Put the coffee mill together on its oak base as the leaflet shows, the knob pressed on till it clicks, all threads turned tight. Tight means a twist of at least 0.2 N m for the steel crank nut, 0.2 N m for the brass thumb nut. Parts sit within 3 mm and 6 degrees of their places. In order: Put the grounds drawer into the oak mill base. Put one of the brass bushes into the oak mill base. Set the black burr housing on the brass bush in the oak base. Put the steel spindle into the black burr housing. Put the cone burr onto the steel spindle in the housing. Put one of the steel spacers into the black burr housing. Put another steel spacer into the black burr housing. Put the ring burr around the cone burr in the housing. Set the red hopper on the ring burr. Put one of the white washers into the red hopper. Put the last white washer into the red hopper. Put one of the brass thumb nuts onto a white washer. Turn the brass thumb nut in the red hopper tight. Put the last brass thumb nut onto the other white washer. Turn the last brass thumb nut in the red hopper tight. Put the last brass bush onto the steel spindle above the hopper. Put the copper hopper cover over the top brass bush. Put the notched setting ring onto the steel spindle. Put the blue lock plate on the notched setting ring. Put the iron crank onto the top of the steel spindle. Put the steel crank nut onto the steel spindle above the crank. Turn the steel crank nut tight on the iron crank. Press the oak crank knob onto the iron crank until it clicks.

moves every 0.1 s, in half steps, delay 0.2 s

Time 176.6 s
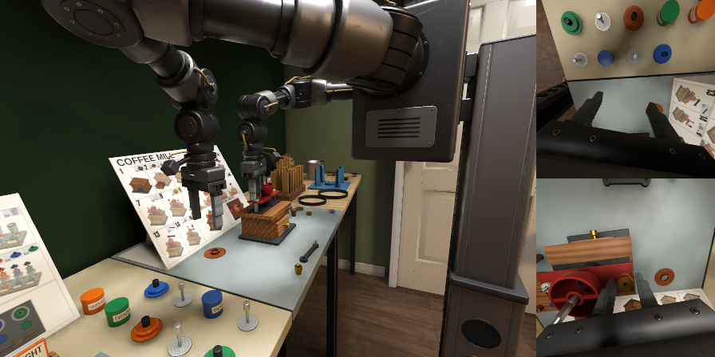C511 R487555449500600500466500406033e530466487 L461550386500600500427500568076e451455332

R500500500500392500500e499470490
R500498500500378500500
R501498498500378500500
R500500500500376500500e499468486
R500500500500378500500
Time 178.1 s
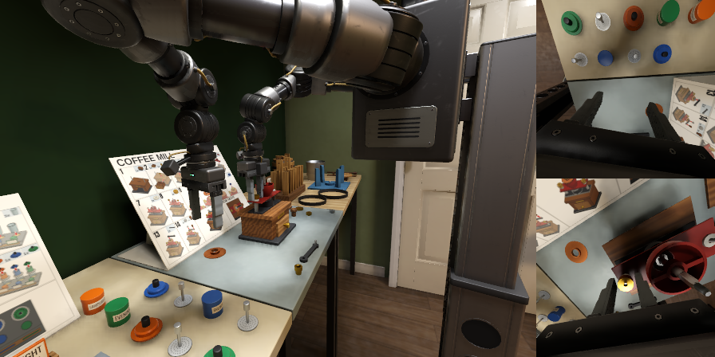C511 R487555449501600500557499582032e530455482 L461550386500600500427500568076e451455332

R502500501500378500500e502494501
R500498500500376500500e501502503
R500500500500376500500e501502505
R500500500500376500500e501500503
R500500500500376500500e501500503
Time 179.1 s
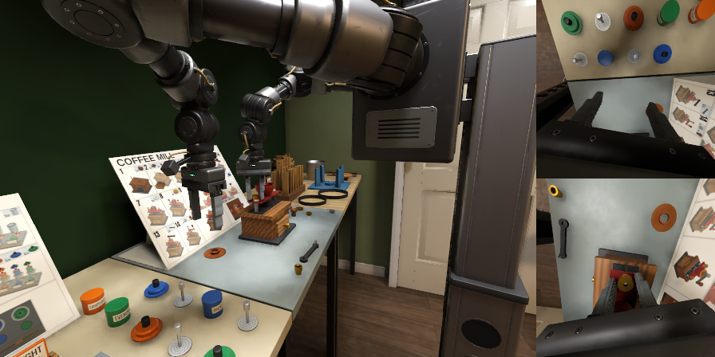C511 R487555449500600500400500496032e530455482 L461550386500600500427500568076e451455332

R502500501500452500500
R503498499500486500500
hold
R500498500500528500500
R500498500500574500500
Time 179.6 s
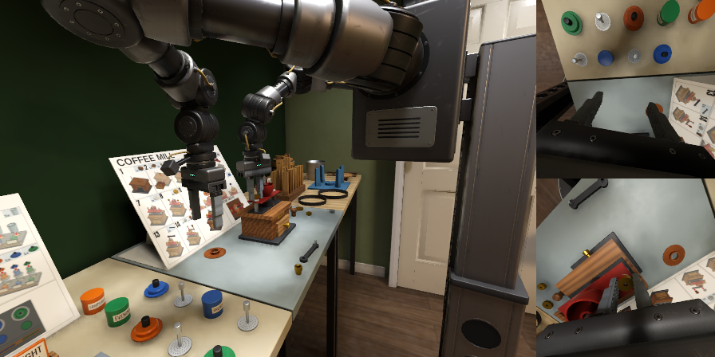C511 R487555449500600500424500435024e530452481 L461550386500600500427500568076e451455332

R500498500500610500500
R500498500500622500500
R500498500500622500500
R500498500500622500500
R500498500500624500500
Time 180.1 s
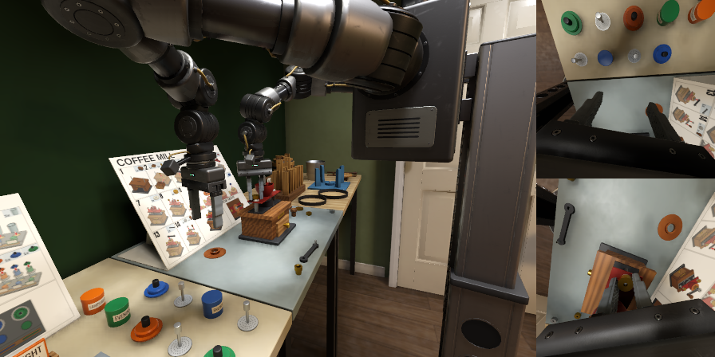C511 R487555449500600500400500497024e530457483 L461550386500600500427500568076e451455332

R500498500500624500500e500516507
R500498500500624500500e500508507
R500500500500624500500e500502500
R500500500500624500500e501496503
R500500500500624500500e501496503
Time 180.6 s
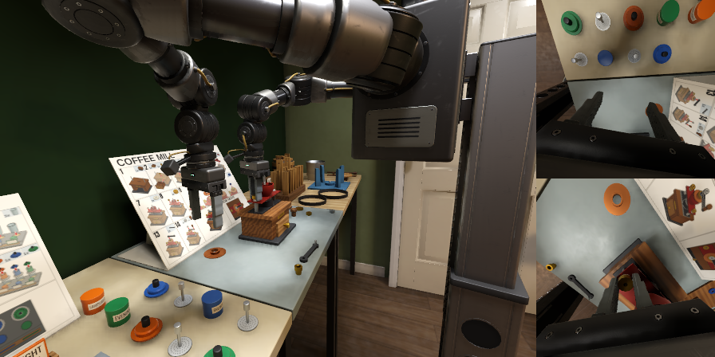C511 R487555449500600500453500588024e530463486 L461550386500600500427500568076e451455332

R500500500500622500500e501500503
R500500500500622500500e501498503
R500500500500622500500e501500503
R500500500500624500500e501500503
R500500500500624500500e501500503
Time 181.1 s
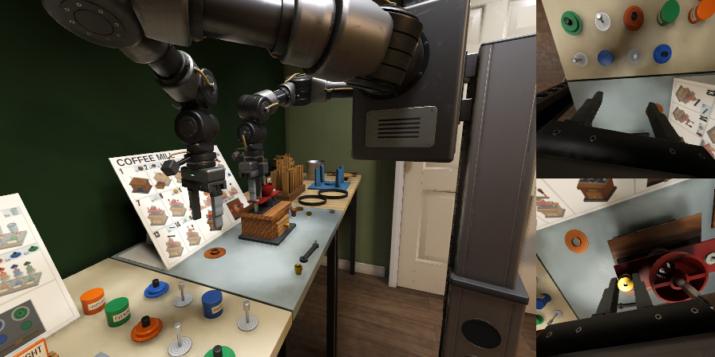C511 R487555449501600500558500582024e530463486 L461550386500600500427500568076e451455332

R500500500500624500500e500502500
R500500500500622500500e500500500
R500500500500624500500e501496503
R502500501500624500500e501502503
R502500501500622500500e501502503
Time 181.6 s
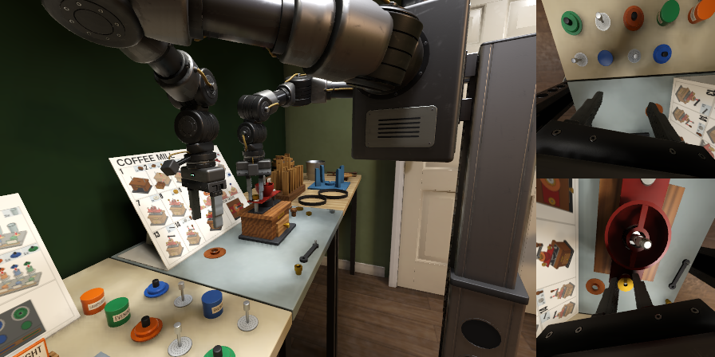C511 R487555449500600499599500485024e530463486 L461550386500600500427500568076e451455332

R502500501500622500500e500498500
R502500501500622500500e500502500
R502500501500624500500
R502500501500622500500e501510503
R502500501500598500500
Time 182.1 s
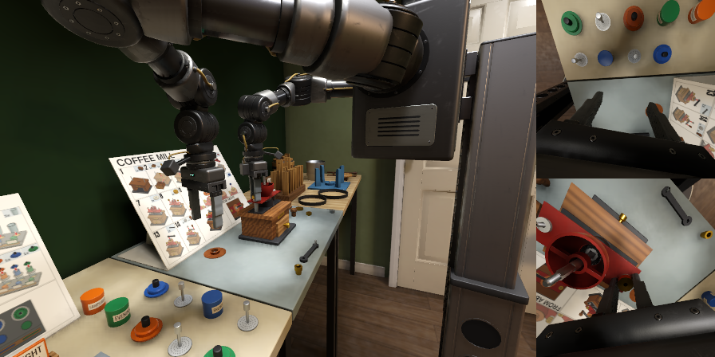C511 R487555449500600500530500405024e530463486 L461550386500600500427500568076e451454332

R500500500500550500500
hold
hold
hold
R502500501500500500510
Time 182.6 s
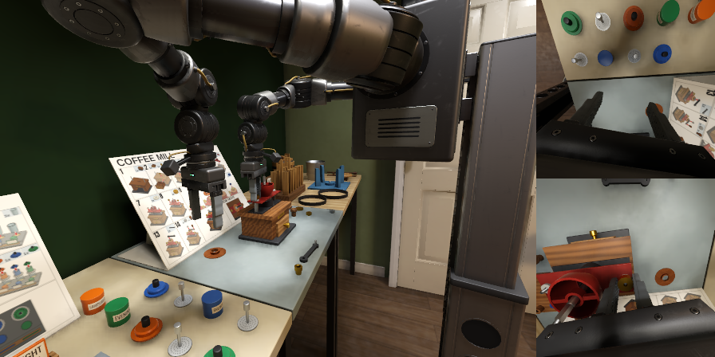C511 R487555449499600500465500406024e530466487 L461550386500600500427500568076e451455332

R502500501500500500508
hold
hold
R500498500500474500500
R500500500500426500500e500474493
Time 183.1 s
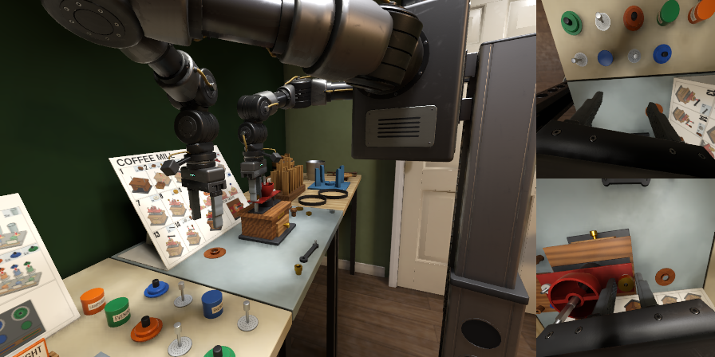C511 R487555449499600500465500406032e530466487 L461550386500600500427500568076e451455332

R500500500500390500500
R501498498500378500500
R501498498500378500500
R500500500500376500500e500462481
R499500502500378500500e499472483
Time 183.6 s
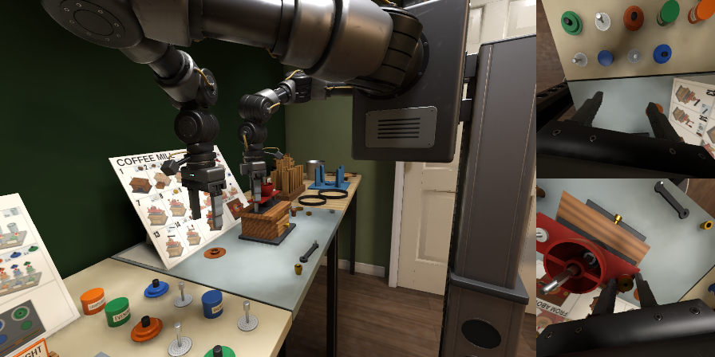C511 R487555449500600500541500409032e530460485 L461550386500600500427500568076e451455332

R502498501500378500500e499486490
R502498501500378500500e499498497
R502500501500378500500e500502500
R500500500500378500500e500502500
R500500500500378500500e499500497
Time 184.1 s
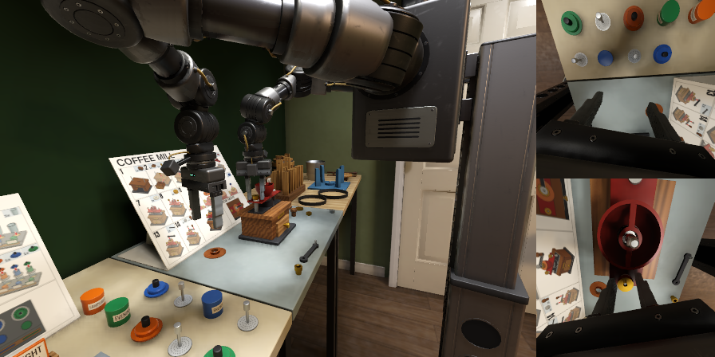C511 R487555449500600500600500496032e530455482 L461550386500600500427500568076e451455332

R500498500500378500500e500498500
R500500500500376500500e500500500
R500500500500376500500e500500500
R500500500500376500500e500500500
R500498500500376500500e501500503
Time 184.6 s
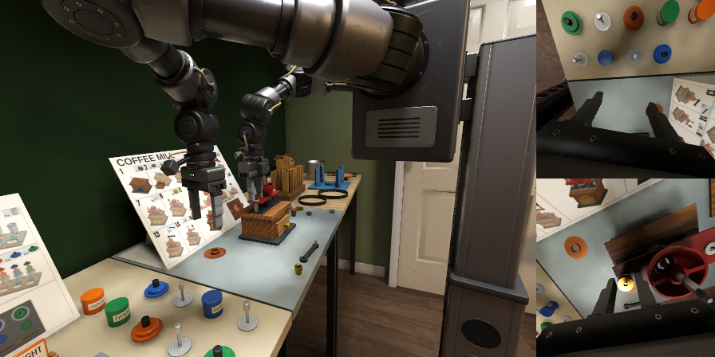C511 R487555449501600500549499587032e530455482 L461550386500600500427500568076e451455332

R500500500500378500500e501502503
R500500500500378500500e502496501
R502500501500376500500e502494501
R502500501500376500500e501500503
R500500500500378500500e501500503
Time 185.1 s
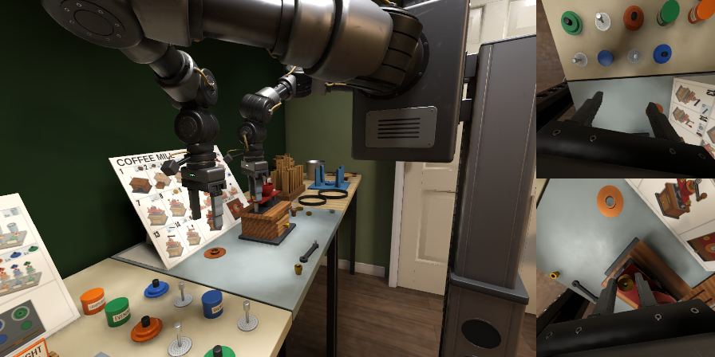C511 R487555449500600501443499582032e530455482 L461550386500600500427500568076e451455332

R500500500500378500500e500498500
R500500500500376500500e500498500
R500500500500378500500
R500500500500378500500
R500498500500404500483
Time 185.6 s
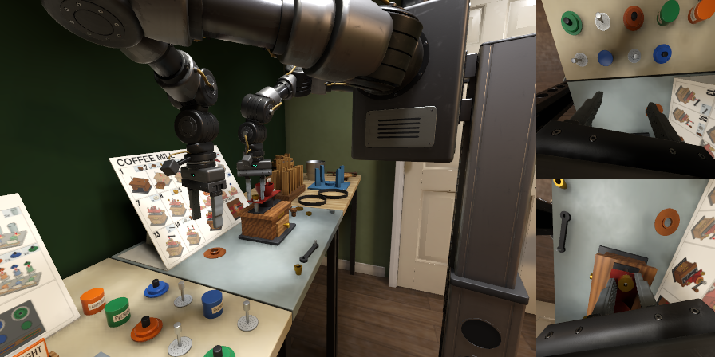C511 R487555449499600500401499486032e530455482 L461550386500600500427500568076e451455332

R502498501500448500500
R502500501
hold
hold
hold
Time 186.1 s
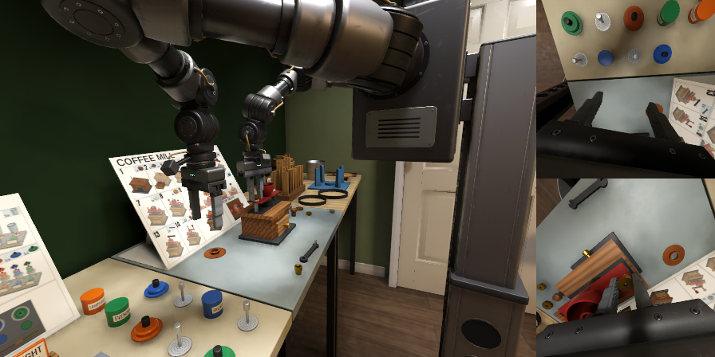C511 R487555449499600500423499436023e530450480 L461550386500600500427500568076e451455332

R500500500500526500500
R500500500500572500500
R500500500498606499500
R500500500498616499500
R500500500500618500500
R500500500500618500500
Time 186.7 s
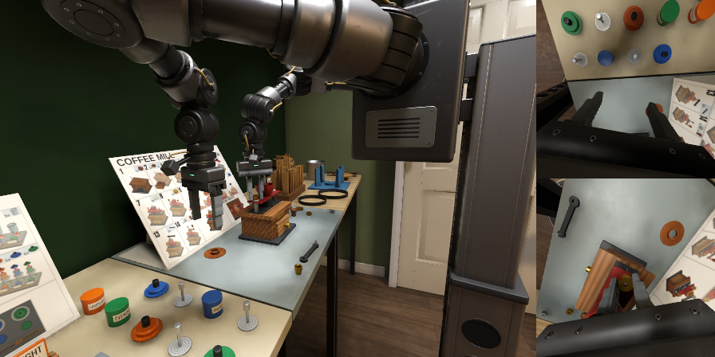C511 R487555449500600500401500485023e530454482 L461550386500600500427500568076e451455332

R500500500500620500500
R500500500500618500500
R500500500500618500500e500520504
R502500501500618500500e501506503
R502500501500618500500e501502503
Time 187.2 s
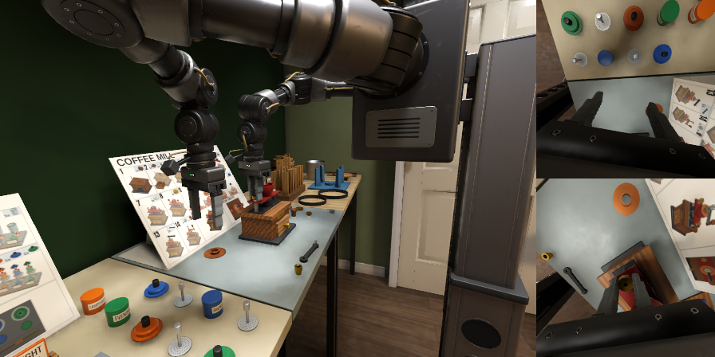C511 R487555449500600500439500580023e530462485 L461550386500600500427500568076e451455332

R502500501500616500500e500500500
R500500500500618500490e499504497
R500500500500620500500e500502500
R500500500500618500500e500498500
R500500500500618500500e500502500
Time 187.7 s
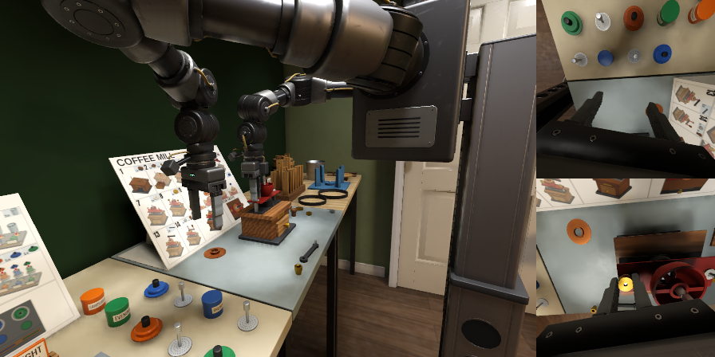C511 R487555449500600500540500591023e530463486 L461550386500600500427500568076e451455332

R500500500500618500500e500500500
R500502500500620500500e500500500
R500502500500622500500e500500500
R500502500500622500500e500502500
R500502500500622500500e500506500
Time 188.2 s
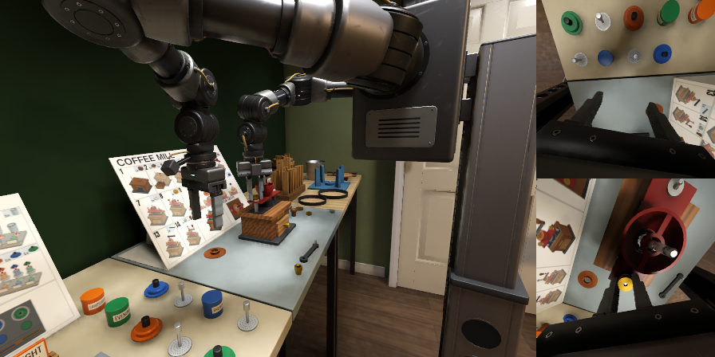C511 R487555449500600500599500510023e530463486 L461550386500600500427500568076e451455332

R502502501500624500490e501502503
R502500501500598500500
R500500500498552499500
R500500500
R500500500500504500500
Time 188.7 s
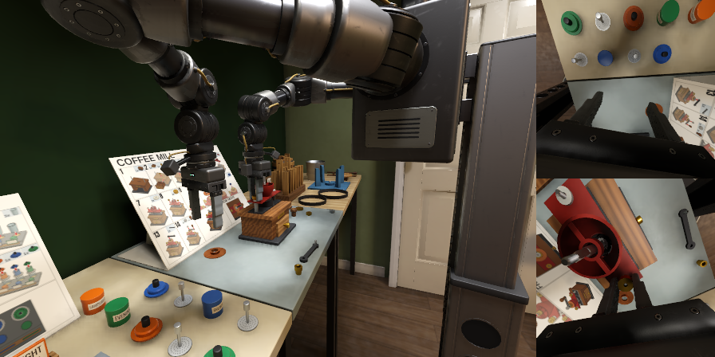C511 R487555449500600500567500426023e530464486 L461550386500600500427500568076e451455332

hold
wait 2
R502500501500548500500e501494503
R502500501500588500500
R502500501500572500500e501504503
R500500500500530500500
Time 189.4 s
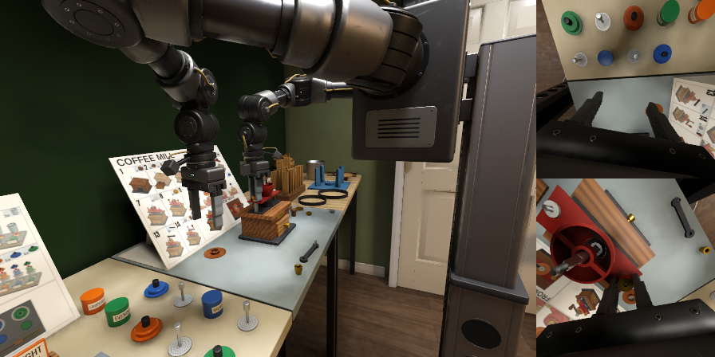C511 R487555449500600500548500412025e530464486 L461550386500600500427500568076e451455332

R500500500
hold
hold
R502500501500548500500e501496503
R503500499500586500500
R503500499500568500500
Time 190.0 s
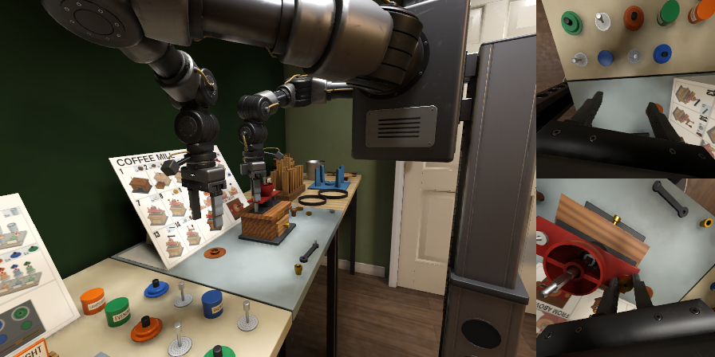C511 R487555449500600500528500404024e530464486 L461550386500600500427500568076e451455332

R500500500
hold
R500500500500504500500
hold
hold
